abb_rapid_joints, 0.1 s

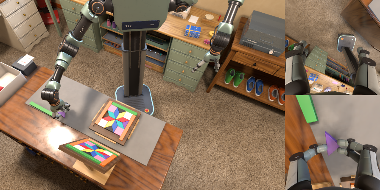R joints 12 41 64 40 -82 -153, 443 -557 934, 0 0 -100, -72 69 0, 22, tips 0 -20 129, 12 18 131, -12 19 131. L joints -23 136 122 -61 47 -60, 412 361 1226, 0 0 -100, 0 -100 0, 126, tips 0 75 145, 12 -74 147, -12 -74 147. Torso joints 916. Base. Camera 1078 -184 2084, -52 13 -84, 16 99 6
T_ROB_R: MoveAbsJ [12.2,41.0,63.8,40.5,-82.2,-153.0], vmax, fine, tool0;
T_ROB_R: g_MoveTo 21.5;
T_ROB_R: Set_thumb [0.0,-20.4,129.3];
T_ROB_R: Set_index [11.5,18.0,131.0];
T_ROB_R: Set_middle [-11.5,18.5,131.1];
T_ROB_L: MoveAbsJ [-23.0,136.1,122.0,-60.9,46.9,-59.8], vmax, fine, tool0;
T_ROB_L: g_MoveTo 126.1;
T_ROB_L: Set_thumb [0.0,75.1,145.4];
T_ROB_L: Set_index [11.5,-74.1,146.5];
T_ROB_L: Set_middle [-11.5,-74.1,146.5];
Set_torso [916.1];
Set_base [0.0,0.0,0.0];

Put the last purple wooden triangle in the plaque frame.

T_ROB_R: MoveAbsJ [10.8,42.2,69.4,41.5,-85.5,-146.5], vmax, fine, tool0;
T_ROB_R: g_MoveTo 6.7;
T_ROB_R: Set_thumb [0.0,-18.1,128.0];
T_ROB_R: Set_index [11.5,15.9,130.3];
T_ROB_R: Set_middle [-11.5,15.8,130.3];
T_ROB_L: MoveAbsJ [-23.0,136.0,122.0,-60.9,46.9,-59.8], vmax, fine, tool0;
Set_base [0.1,0.1,0.0];
